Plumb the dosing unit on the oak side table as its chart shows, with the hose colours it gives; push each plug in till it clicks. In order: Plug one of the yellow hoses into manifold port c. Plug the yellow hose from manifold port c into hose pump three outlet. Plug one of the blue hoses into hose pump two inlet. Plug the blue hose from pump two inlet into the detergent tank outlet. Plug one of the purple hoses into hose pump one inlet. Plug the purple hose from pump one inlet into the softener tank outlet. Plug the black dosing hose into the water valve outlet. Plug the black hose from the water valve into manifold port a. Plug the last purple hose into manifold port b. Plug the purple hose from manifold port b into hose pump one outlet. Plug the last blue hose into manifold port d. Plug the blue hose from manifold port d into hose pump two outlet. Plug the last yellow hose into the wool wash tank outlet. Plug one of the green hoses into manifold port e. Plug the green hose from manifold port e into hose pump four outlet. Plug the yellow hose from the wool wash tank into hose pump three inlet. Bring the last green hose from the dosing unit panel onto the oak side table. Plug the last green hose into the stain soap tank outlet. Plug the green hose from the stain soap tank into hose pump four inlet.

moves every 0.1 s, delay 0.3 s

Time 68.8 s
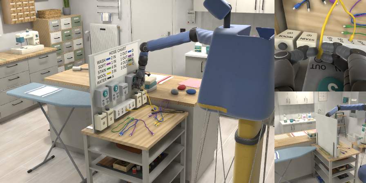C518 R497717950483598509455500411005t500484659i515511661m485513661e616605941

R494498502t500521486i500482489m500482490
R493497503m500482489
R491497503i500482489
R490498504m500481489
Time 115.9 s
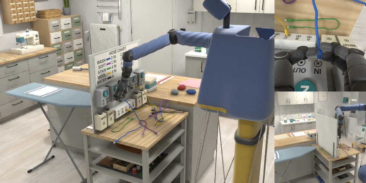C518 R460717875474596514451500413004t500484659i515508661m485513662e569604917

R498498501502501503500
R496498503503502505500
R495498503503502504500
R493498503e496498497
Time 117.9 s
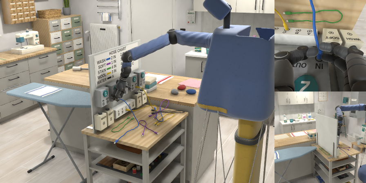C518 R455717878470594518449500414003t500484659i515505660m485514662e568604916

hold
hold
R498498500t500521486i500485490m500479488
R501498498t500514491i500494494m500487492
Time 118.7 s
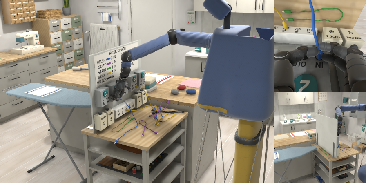C518 R454717879470593518449500414003t500484659i515506660m485514662e568604916

R509498493t500496500i500505501m500504501
R510497492
R511496493t500501500i500499500
R511494493t500501500i500499500
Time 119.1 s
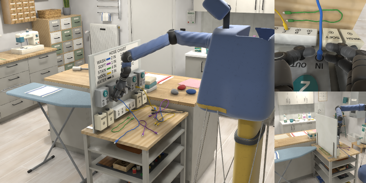C518 R455717878470594518449500414025t500475659i515523660m485523659e569604917

R507495495
hold
hold
hold
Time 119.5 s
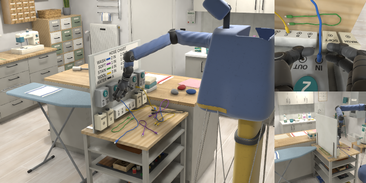C518 R460715875470593518449500414027t500475659i515524660m485524660e571603918

hold
R502497497
R508489493e502494502
R513482487500497499500
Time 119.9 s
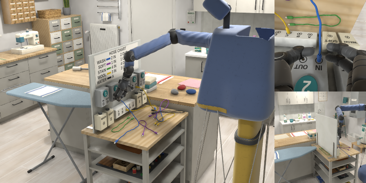C518 R460715875470594518449500414027t500475659i515524660m485524660e571603918

R512484473499488497500
R507492459498478494500
R502500452498472492500e484499488
R498506451498469492500e478499483
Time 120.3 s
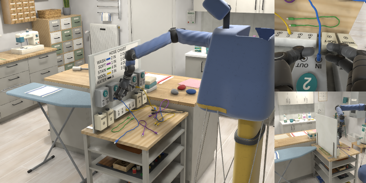C518 R464711872470594517453501412026t500475659i515524660m485524660e572600919

R496514454499468492500
R496521458501468492500
R495528462502468492500
R493534465503468493500
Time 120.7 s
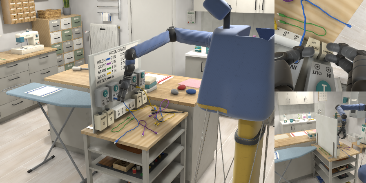C518 R465712852476597503493502400026t500475659i515524660m485524660e563599912

R493538468504469493500
R493539469505469493500e463511457
R493541469505468494500e465512455
R492540469505469494500e467515452
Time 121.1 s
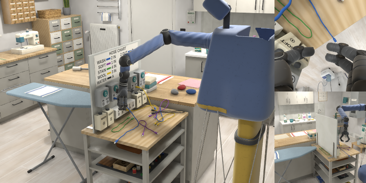C518 R462726836488599498540504408026t500475659i515524660m485524660e549604898

R493539470505470494500e467516448
R494538471505471494500
R495529477504476496500
R496520483503483497500
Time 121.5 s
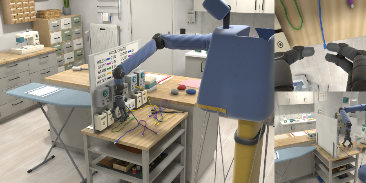C518 R459744823498600502577503437026t500475659i515524660m485524660e534609877

R499510491502491499500
R500502496
hold
hold
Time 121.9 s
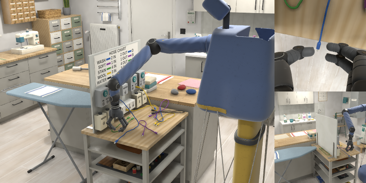C518 R457756815504600508593499464026t500475659i515524660m485524660e528614863

hold
hold
R500499499
hold
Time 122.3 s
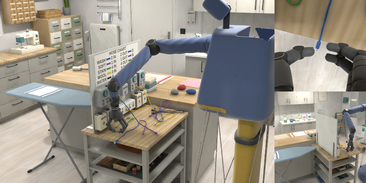C518 R457756815503600508594500465026t500475659i515524660m485524660e528613863

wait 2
R506506509498502500500
R512514520496504501500
R518521532494507503500
R521524536493508503500
R518525532494506503500e526519537
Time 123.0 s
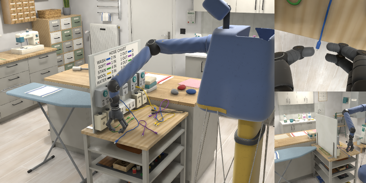C518 R458758818503600507593499463026t500475659i515524660m485524660e531616869

R514525522496505502500e519518523
R512519510498504501500e512515513
R514513501499504501500
R521506499500506501500
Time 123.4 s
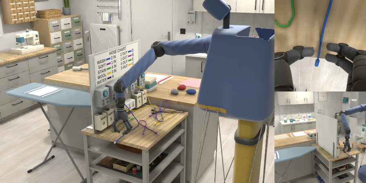C518 R465769831499600498589500455026t500475659i515524660m485524660e540623884

R528501501500509500500
R530498502500510500500
R529498504500510500500
R527499505500510499500
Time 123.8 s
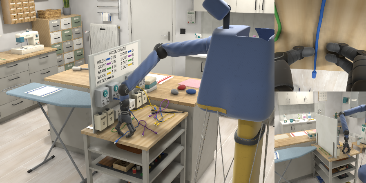C518 R473774833498600497585500447026t500475659i515524660m485524660e546626891

R524499505500511499500
R522499505500511500500
R521498505500510500500e513502513
R513493505500507499500
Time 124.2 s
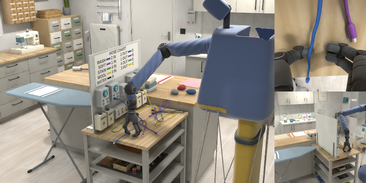C518 R485774836498600497576500435026t500475659i515524660m485524660e553628899

R503487505500505499500
R492477499499504500500
R483470491498504502500
R472471482497505503500
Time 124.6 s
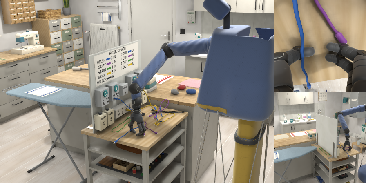C518 R491773838497600497567500426026t500475659i515524660m485524660e557627903

R465478477496507504500e488496489
R467484478496507504500
R477488484497505503500
R489493491
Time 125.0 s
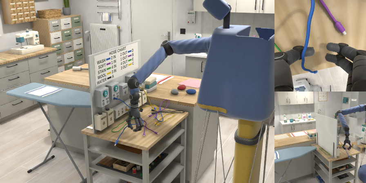C518 R482762834494600494561499421026t500475659i515524660m485524660e555623902

R497497496
hold
hold
hold
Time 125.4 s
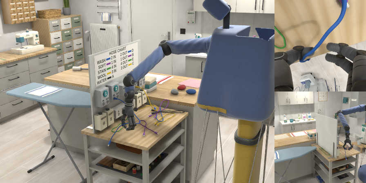C518 R474758828490599491556498417026t500475659i515524660m485524660e553623900

hold
hold
hold
R506495507501497500500
